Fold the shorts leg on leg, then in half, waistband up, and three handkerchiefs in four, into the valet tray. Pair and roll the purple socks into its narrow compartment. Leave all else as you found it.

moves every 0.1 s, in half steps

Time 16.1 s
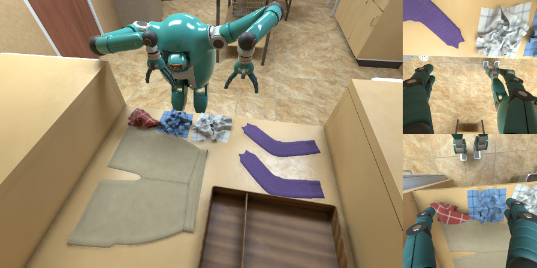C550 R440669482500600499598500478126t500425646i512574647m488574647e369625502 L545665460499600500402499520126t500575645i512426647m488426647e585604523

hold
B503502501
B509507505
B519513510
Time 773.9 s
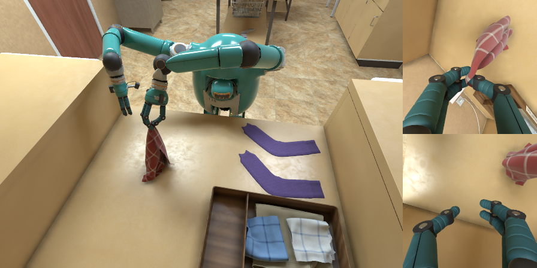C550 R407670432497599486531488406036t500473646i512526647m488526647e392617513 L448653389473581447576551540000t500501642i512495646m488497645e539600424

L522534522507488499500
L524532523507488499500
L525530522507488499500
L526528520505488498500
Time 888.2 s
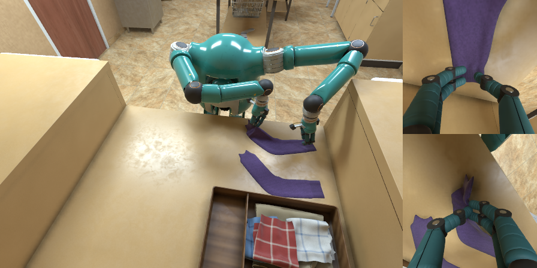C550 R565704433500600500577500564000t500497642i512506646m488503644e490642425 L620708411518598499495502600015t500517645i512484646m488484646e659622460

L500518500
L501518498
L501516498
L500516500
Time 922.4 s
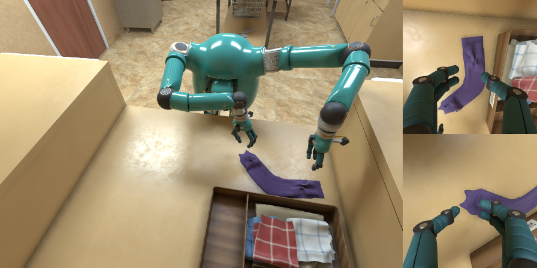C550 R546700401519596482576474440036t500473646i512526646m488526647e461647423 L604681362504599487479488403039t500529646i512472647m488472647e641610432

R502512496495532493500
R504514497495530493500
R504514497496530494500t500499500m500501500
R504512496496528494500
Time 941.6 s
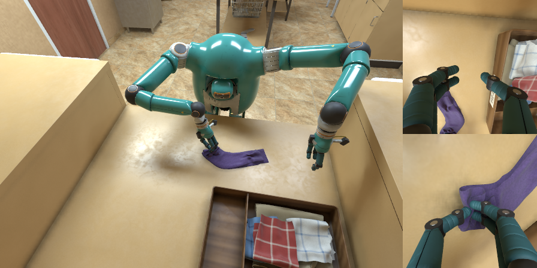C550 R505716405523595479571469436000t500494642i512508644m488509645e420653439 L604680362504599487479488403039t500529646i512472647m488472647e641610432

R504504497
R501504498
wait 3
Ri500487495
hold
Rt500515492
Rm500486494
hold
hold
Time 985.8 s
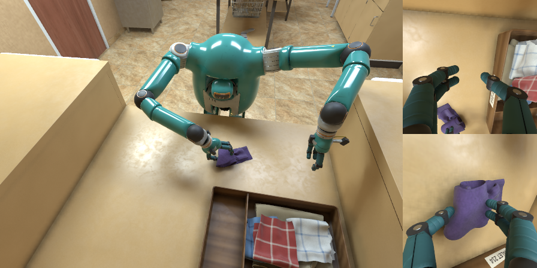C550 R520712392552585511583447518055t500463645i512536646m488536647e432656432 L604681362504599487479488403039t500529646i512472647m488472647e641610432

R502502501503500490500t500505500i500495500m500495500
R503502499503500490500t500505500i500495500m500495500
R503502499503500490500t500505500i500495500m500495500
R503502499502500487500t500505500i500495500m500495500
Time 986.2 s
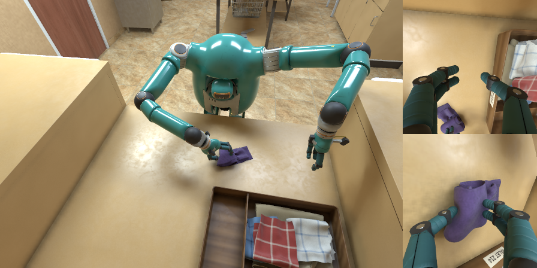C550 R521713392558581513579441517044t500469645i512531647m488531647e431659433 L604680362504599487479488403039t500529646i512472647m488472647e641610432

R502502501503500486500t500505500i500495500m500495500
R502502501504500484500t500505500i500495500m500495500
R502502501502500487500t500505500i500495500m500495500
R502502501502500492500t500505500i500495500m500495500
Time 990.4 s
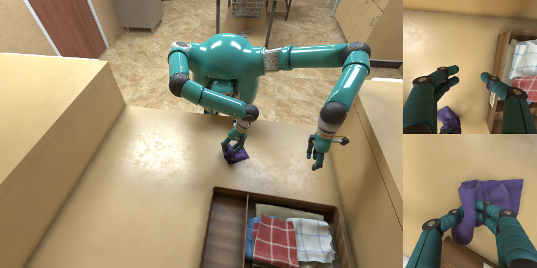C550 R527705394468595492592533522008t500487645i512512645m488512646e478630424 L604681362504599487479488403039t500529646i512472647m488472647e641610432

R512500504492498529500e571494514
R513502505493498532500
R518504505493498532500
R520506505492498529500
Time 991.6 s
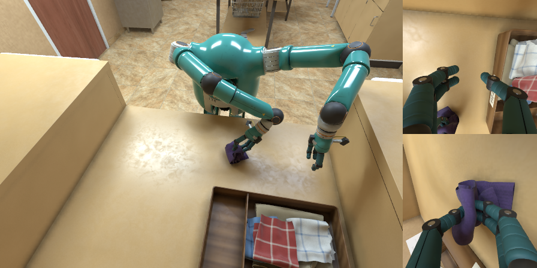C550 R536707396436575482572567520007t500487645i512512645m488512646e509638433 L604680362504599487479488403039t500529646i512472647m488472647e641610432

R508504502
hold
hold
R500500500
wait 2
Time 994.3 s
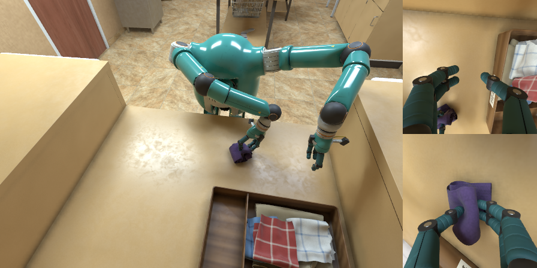C550 R546709399462592489588540525022t500480645i512519647m488519647e502636430 L604681362504599487479488403039t500529646i512472647m488472647e641610432

R512492504509500469500t500494500i500505500m500505500
R512492504509500469500t500492500i500508500m500508500
R512492504509500469500t500497500i500504500m500504500
R514490503508500471500t500494500i500507500m500507500
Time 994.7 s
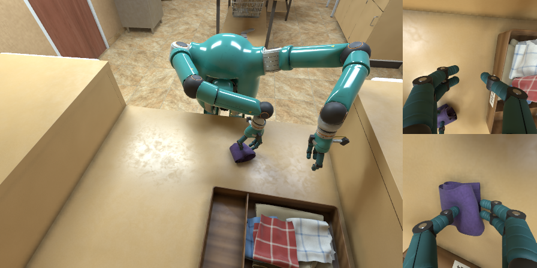C550 R549708400484599495595517527038t500472646i512527647m488527647e490635426 L604680362504599487479488403039t500529646i512472647m488472647e641610432

R514486503508500471500t500496500i500504500
R513482505507500472500t500494500i500506500m500507500
R510478503509500473500m500504500
R505470503509500473500t500494500i500506500m500506500
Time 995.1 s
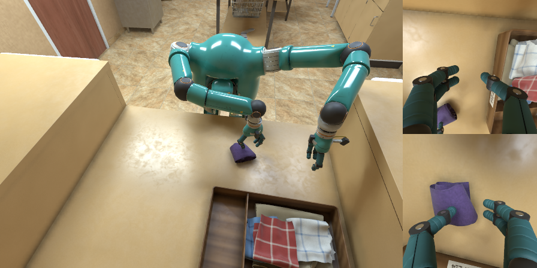C550 R552704401505600501596495527050t500466646i512533647m488533647e481636423 L604680362504599487479488403039t500529646i512472647m488472647e641610432

R500462500507500472500t500496500
R487456495507500472500t500494500i500507500m500506500e437494497
R472456493509500473500t500496500i500504500
R457460487508504475500t500494500i500506500m500506500
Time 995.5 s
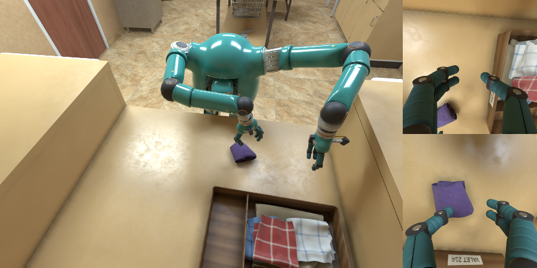C550 R549694400524597506593475526062t500460646i512539647m488539647e467635423 L604680362504599487479488403039t500529646i512472647m488472647e641610432

R446468482506508479500
R439476478505508482500
R442484482505508487500
R465494489502506492500i500501500
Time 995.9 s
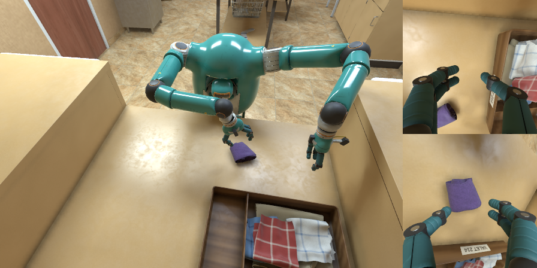C550 R537690396536593507591463519069t500456646i512542647m488542647e450638424 L604681362504599487479488403039t500529646i512472647m488472647e641610432

hold
R502500501
hold
hold
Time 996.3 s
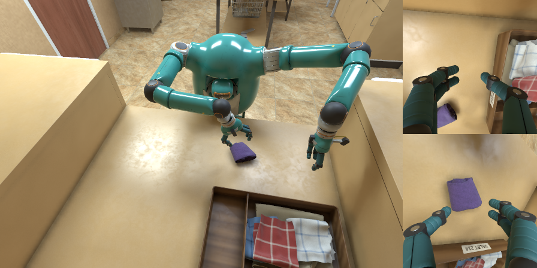C550 R537690396537593507591463519069t500456646i512542647m488542647e448639425 L604681362504599487479488403039t500529646i512472647m488472647e641610432

R473490504500500504500 L496500504504504500500t500502500i500499500m500498500
R446478509500502509500 L491500509509508500500t500503500i500497500m500497500
R430472509499502511500e451468518 L485500512511510501500
R427474512499502511500e450466519 L481500515511510501500t500503500i500496500m500497500
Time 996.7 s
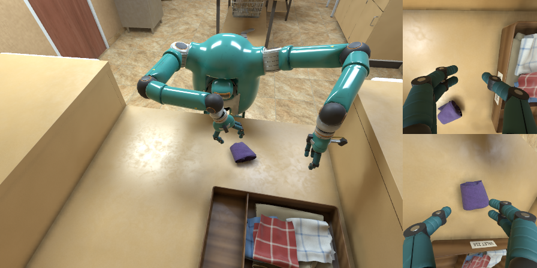C550 R525685398531595506593468519069t500456646i512543647m488542647e442635427 L602681364503600493473494404044t500531646i512470647m488470647e640610431

R422474512498502513500 L481500515513512502500m500497500
R422474512498502513500 L477498515513514502500t500504500i500497500m500496500
R419478510497502514500 L473500518513514502500t500503500
R413482512497502514500 L469502520513514500500t500504500i500497500m500497500
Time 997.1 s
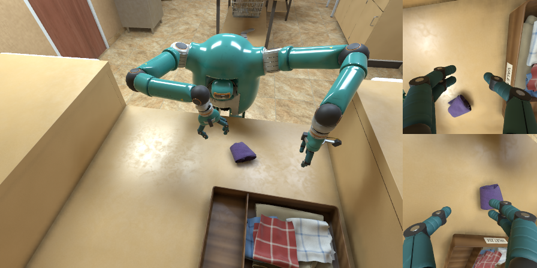C550 R510681400524597504596476518069t500456646i512543647m488542647e431629432 L597680367502600500465501406050t500535646i512467647m488467647e638609428

R410484513495502513500 L463502524511518496500i500497500m500497500
R410486513493502514500e447476543 L456502525509524496500t500503500i500496500m500496500
R408488514493502514500e448476545 L448504527509526496500t500503500i500496500m500496500
R406488513493502514500e448480550 L442506531510526494500t500504500i500496500m500496500
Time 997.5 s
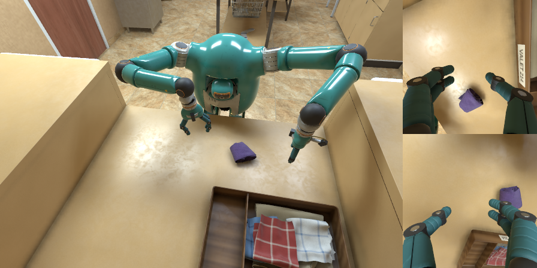C550 R488677403513599498598488517069t500456646i512543647m488542647e419625442 L587681374506599508449510415058t500538646i512463647m488462647e633608425

R406494513495504515500e448488550 L436512533508526493500t500504500i500496500m500496500
R404488512493504514500e452484554 L432510533507526495500t500504500i500496500
R404494512495502515500 L433516535510526494500t500504500i500496500m500496500
R404490512493502514500 L431512534510526494500t500504500i500496500m500496500
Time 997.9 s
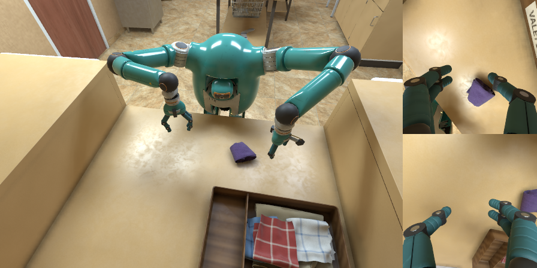C550 R467675406502600493599499515069t500456646i512543647m488542647e408622453 L573684381513598513434518427067t500543646i512458647m488458647e624606418

R407496511493502514500 L431516534510526494500t500504500i500496500m500496500
R408496509493502514500 L434516534507526495500t500504500i500496500m500496500e442492473
R411498508496502512500 L439520532505526494500t500504500i500496500m500496500
R411500508500502509500e472494555 L442522531506524492500t500504500i500496500m500496500
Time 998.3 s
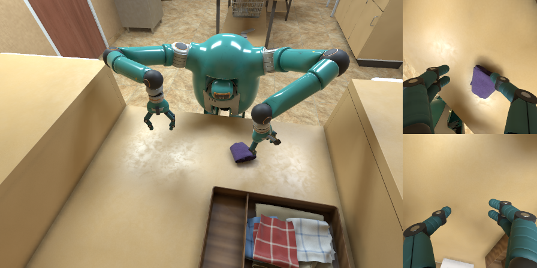C550 R447675408493599489599508513069t500456646i512543647m488542647e399622466 L559688388521597514422525443076t500548646i512454647m488454647e612605412

R411500507502500505500 L443526529506524492500t500505500i500495500m500495500
R415500504504500504500 L446530527506524492500
R418502503504500504500 L449536526505522494500t500505500i500495500m500495500
R420500502503500504500 L452536525504522493500t500503500
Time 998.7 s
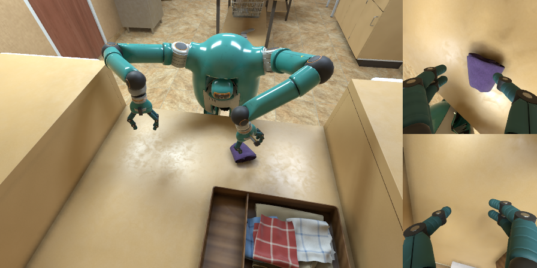C550 R429675409490599491598511514069t500456646i512543647m488542647e395621476 L548695394529595514415533458087t500553646i512449647m488449647e598607407

R427498503503500504500 L454536524504520493500t500504500i500495500m500495500
R434500502503502504500 L460534522503518495500
R459500502 L475522514502512496500
R487500500501500503500
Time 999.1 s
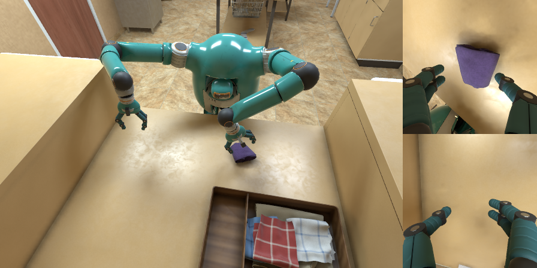C550 R417675409488599493598513513069t500456646i512543647m488542647e393622481 L541700398535593512413537468093t500556646i512445647m488445647e587611404

hold
hold
L500510500
L500522500
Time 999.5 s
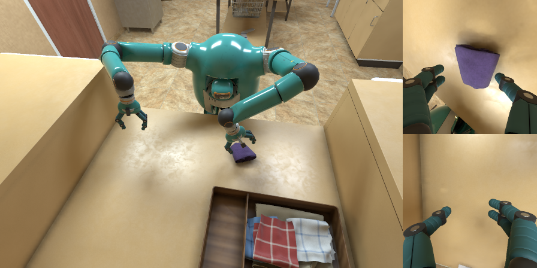C550 R417675409487599493598513513069t500456646i512543647m488542647e393622481 L541702398534593512413537468094t500556646i512445647m488445647e587611403

L500530500
L501532498
L500532500
L500530500
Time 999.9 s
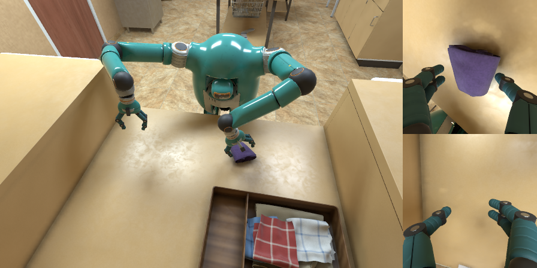C550 R417675409487599493598513513069t500456646i512543647m488542647e393622481 L541708398534593513413537468094t500556646i512445647m488445647e585615402

L500528500
L500526500t500498500i500503500m500503500e493508496
L500518500499500502500t500494500i500502500m500501500
L502508501t500496500i500502500m500502500
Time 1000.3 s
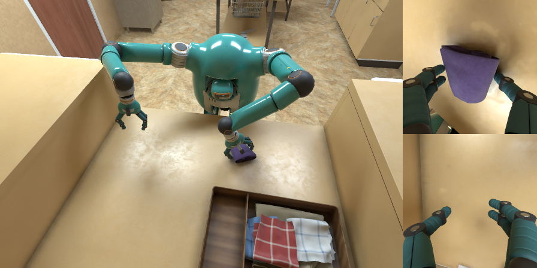C550 R417675409487599493598513513069t500456646i512543647m488542647e393622481 L541712398533594512412535468089t500553645i512447647m488446647e584617401

R500498500 L506508501500500500500t500497500i500504500m500504500
L506508501500500500500i500504500
L508508502500500500500t500497501i500504500m500504500
L508508502500500500500t500497501i500505500m500504500
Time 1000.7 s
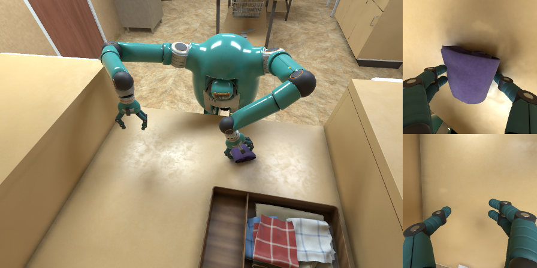C550 R417675409487599493598513513069t500456646i512543647m488542647e393622481 L541713398531594511411533468085t500552645i512451647m488450647e585617401

L508510502t500496501m500504500
Lt500492500i500505500m500504500
L508510502t500495500i500505500m500504500
Lt500491500i500505500m500504500
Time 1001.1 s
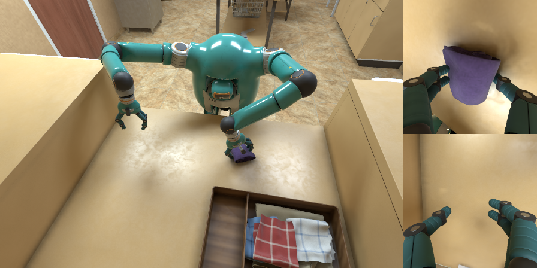C550 R417675409487599493598513513069t500456646i512543647m488542647e393622481 L541713398530595511411532468076t500548645i512456647m488455647e586617401

L505508503504500493500t500491501i500505500m500504500
L505508503505500491500t500493501i500505500m500504500
L505508503505500491500t500496500i500505500m500504500
Lt500495500i500505500m500505500
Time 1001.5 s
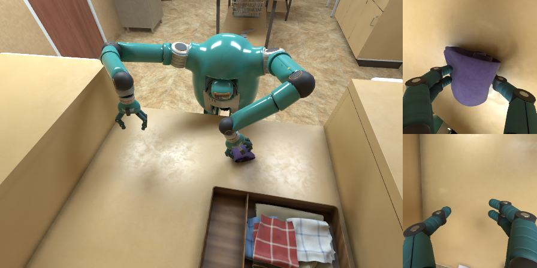C550 R417675409487599493598513513069t500456646i512543647m488542647e393622481 L541713398532594512412534468065t500542646i512461647m488458647e585618401

L508510502503500490500i500505500m500505500
L506508501503500490500t500495501i500505500m500505500
L505508503505498491500t500495501i500505500m500505500
L505508503505498491500i500505500m500505500
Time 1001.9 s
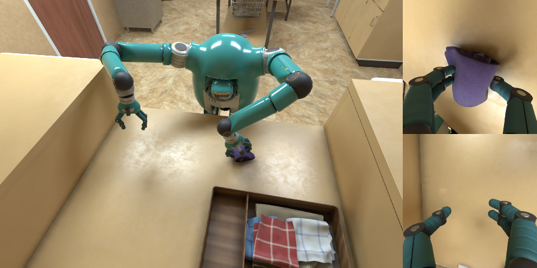C550 R417675409487599493598513513069t500456646i512543647m488542647e393622481 L541714398536592514413539468052t500535645i512467647m488464647e583619401

L505508503503500490500t500495500i500505500m500506500
L505508503503500490500t500495500i500505500m500506500
L505508503505500491500t500495500i500506500m500506500
L504506502505500489500t500496500i500506499m500506499
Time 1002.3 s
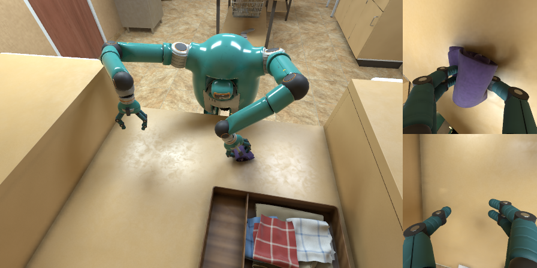C550 R417675409487599493598513513069t500456646i512543647m488542647e393622481 L542714398541590515415543469040t500529645i512473647m488470647e580620401

L502506501504500488500t500496501i500506500m500506500
L502506501504500488500t500496501i500505500m500506500
L502504501505500487500t500496501i500505500m500506500
L502504501506500488500t500496501i500506500m500506500
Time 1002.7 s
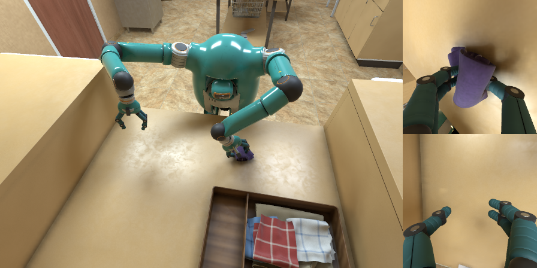C550 R417675409487599493598513513069t500456646i512543647m488542647e393622481 L542714398547587517419550470030t500524645i512477647m488475647e576622400

L503504499505500485500t500495500m500507499
L502504501505500485500t500495500i500505500m500507499
L502504501505500489500t500496499i500504499m500505499
Lt500493498i500507498m500507498
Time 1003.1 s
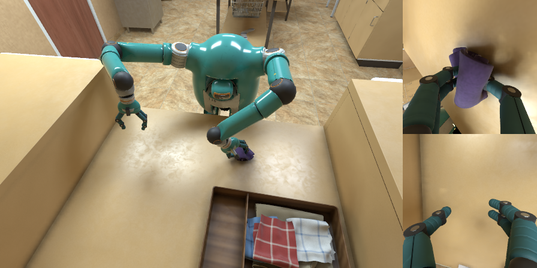C550 R417675409487599493598513513069t500456646i512543647m488542647e393622481 L542715398554581521424558472021t500519645i512481647m488480647e571625400

Lt500491497i500509497m500508497
hold
Lm500507498
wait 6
L500476500498506499500
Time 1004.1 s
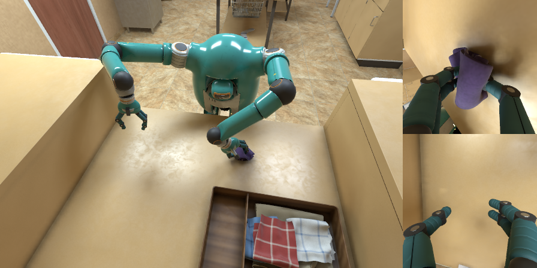C550 R417675409487599493598513513069t500456646i512543647m488542647e393622481 L542715398555581521424558472017t500517645i512483646m488483646e571625400

L498452499498510499500
L497442496500512500500
L499446497501514498500
L498452495501516498500
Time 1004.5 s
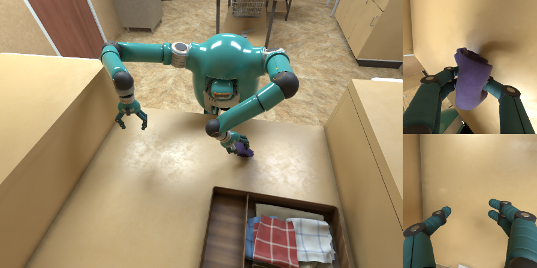C550 R417675409487599493598513513069t500456646i512543647m488542647e393622481 L542705398556581516422558477016t500517645i512483646m488483646e572618402

L497460492500518500500
L496464489500522500500e496472512
L496468487501526498500
L494468481501528498500
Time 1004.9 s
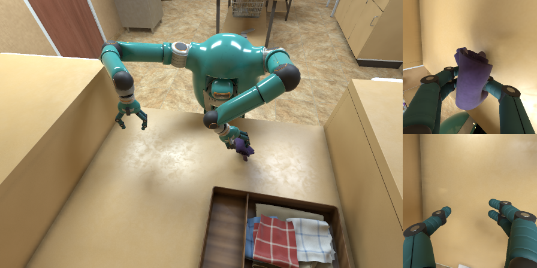C550 R417674409487599493598514513069t500456646i512543647m488542647e393622481 L541695395558581506419559491016t500517645i512483646m488483646e571612404

L494474477500528500500
L492470471498530499500
L491472469498530499500
L489474463500530500500t500493498
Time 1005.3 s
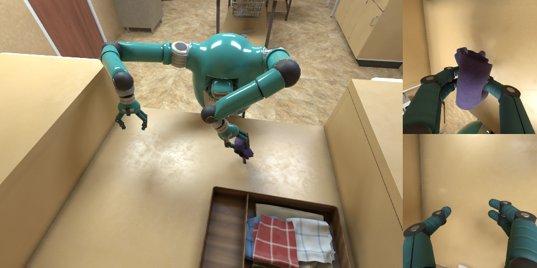C550 R417675409487599493598513513069t500456646i512543647m488542647e393622481 L539690389559581493420559509016t500517645i512483646m488483646e571608406

L489474461500532500500
L488476458500532500500
L487480455500532500500
L488482453500532500500i500507498
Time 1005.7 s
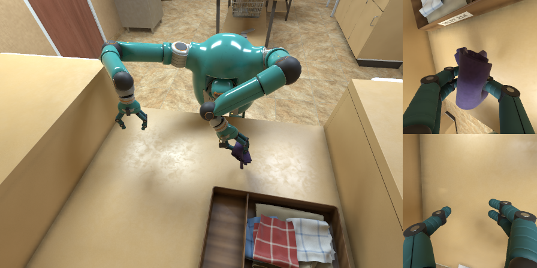C550 R417675409487599493598513513069t500456646i512543647m488542647e393622481 L537685379555581480424559527016t500517645i512483646m488483646e571607406

L487484455498532499500t500493497
L487486455498532499500
L488488453500532500500
L488490453500532500500
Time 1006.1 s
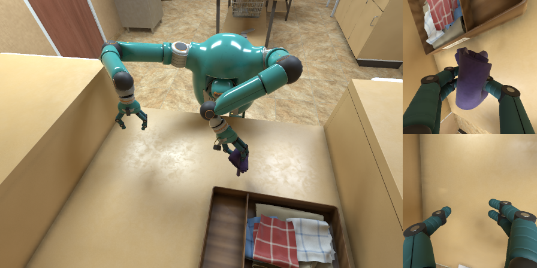C550 R417675409487599493598513513069t500456646i512543647m488542647e393622481 L534681369549581467433559544015t500516645i512484646m488483646e572606407

L488494458500532500500
L488496458500532500500
L490496459500532500500e509496500
L490498459498534499500
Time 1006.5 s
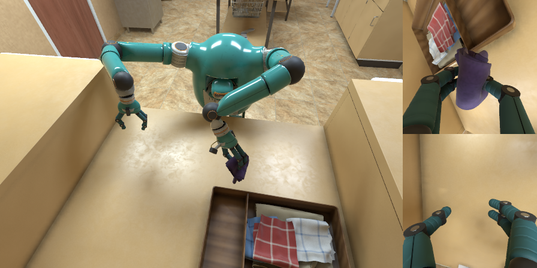C550 R417675409487599493598513513069t500456646i512543647m488542647e393622481 L531680360540581457445559559015t500516645i512484646m488484646e574606406

L487498460498534499500
L487496460500532500500
L487496460500532500500
L488498458500532500500
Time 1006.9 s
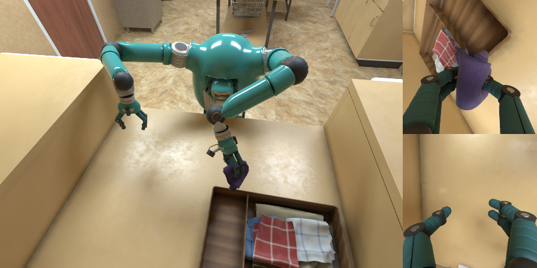C550 R417675409487599493598513513069t500456646i512543647m488542647e393622481 L528680351529581448461559571015t500516645i512484646m488484646e577607406

L486498457500530500500
L486498457500530500500
L488498458500530500500
L490500459500530500500
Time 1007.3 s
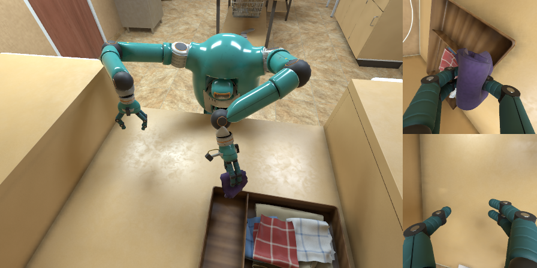C550 R417675409487599493598513513069t500456646i512543647m488542647e393622481 L524679341517581443478559578015t500516645i512484646m488484646e580609404

L489498456499530502500
L489500456497530501500
L489500456498528499500
L490506454500526500500
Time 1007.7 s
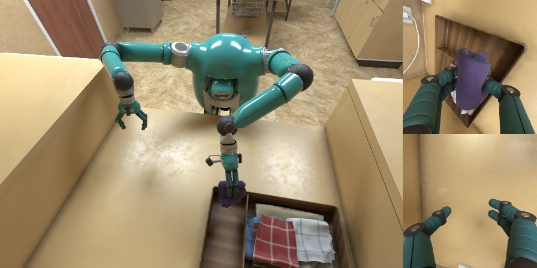C550 R417675409487599493598513513069t500456646i512543647m488542647e393622481 L522679333505580441493559580015t500516645i512484646m488484646e582612403

L490514454500524500500
L490524454500524500500
L490528454500524500500
L491532455500524500500t500493498
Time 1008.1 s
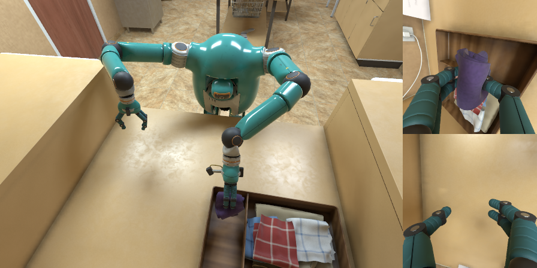C550 R417675409487599493598513513069t500456646i512543647m488542647e393622481 L519684322493581442509559580015t500516645i512484646m488484646e581620401

L492530458498520499500
L495520475498512499500
L497506492
hold
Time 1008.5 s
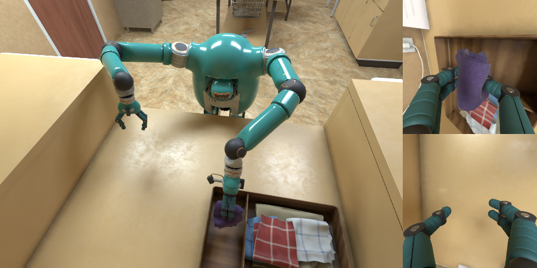C550 R417675409487599493598513513069t500456646i512543647m488542647e393622481 L518688316488581442517559579015t500516645i512484646m488484646e579625399

Lm500506498
hold
hold
L501500498
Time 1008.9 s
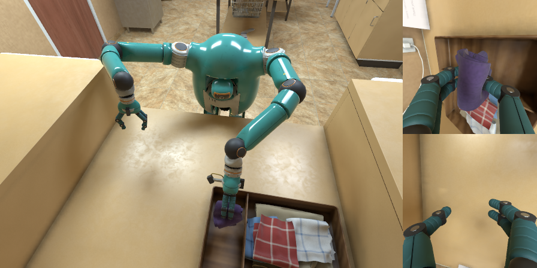C550 R417675409487599493598513513069t500456646i512543647m488542647e393622481 L518688316488580442517559579015t500516645i512484646m488484646e579625399

L498500499
L498500499
hold
hold
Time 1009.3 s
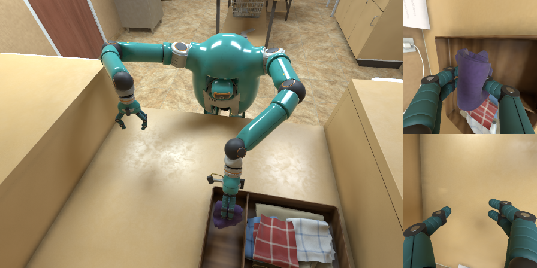C550 R417675409487599493598513513069t500456646i512543647m488542647e393622481 L518688316488580442517559579015t500516645i512484646m488484646e579625399

hold
hold
hold
hold
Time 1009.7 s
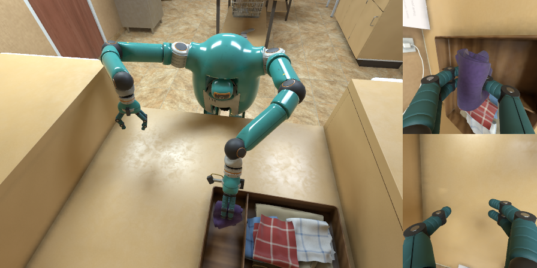C550 R417675409487599493598513513069t500456646i512543647m488542647e393622481 L518688316488580442517559579015t500516645i512484646m488484646e579625399

L497502492499502502500
L497502485
L496504482497500501500
L495504479495500502500
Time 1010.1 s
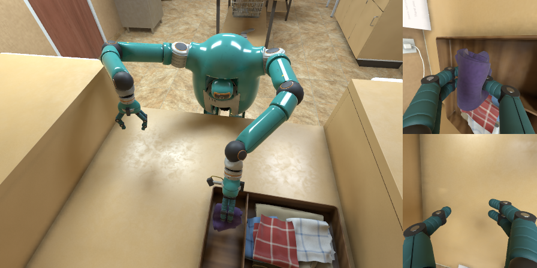C550 R417675409487599493598513513069t500456646i512543647m488542647e393622481 L517688313487580441517560578015t500516645i512484646m488484646e577627399

L497506480495500502500
L497506480496500500500
L496508482496500500500
L496510482495500502500
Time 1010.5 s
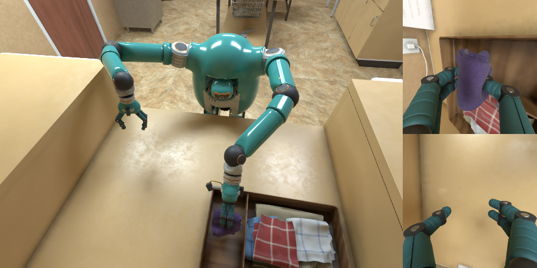C550 R417675409487599493598513513069t500456646i512543647m488542647e393622481 L516690309487578439517563576015t500516645i512484646m488484646e574630399

L496510482495500502500
L497512480495500502500
L497514480
L496516482496500500500
